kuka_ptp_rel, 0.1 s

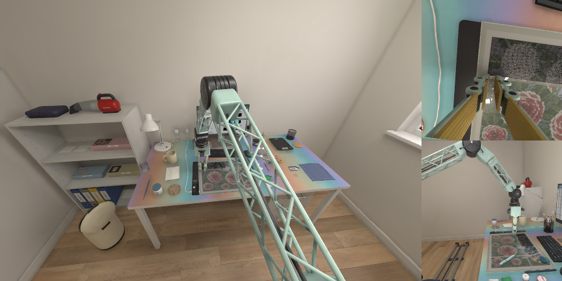R joints -11 61 83 1 39 11, 904 179 770, -4 0 -100, -1 -100 0, 13. Torso joints 156. Base. Camera 68 201 1605, 83 -9 -55, -10 -99 0

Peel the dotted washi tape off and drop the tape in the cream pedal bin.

PTP_REL {A1 0.00, A2 0.19, A3 -0.10, A4 0.00, A5 -0.07, A6 0.00}
